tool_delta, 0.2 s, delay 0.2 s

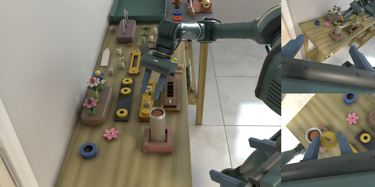R -10 648 816, -35 82 -45, -79 0 61, 42. L 158 504 411, -58 41 71, 77 -2 64, 110. Base. Camera 839, -4 62 78, 100 6 0

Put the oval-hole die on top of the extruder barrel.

R511461521500500500498 L500500500 B500500500
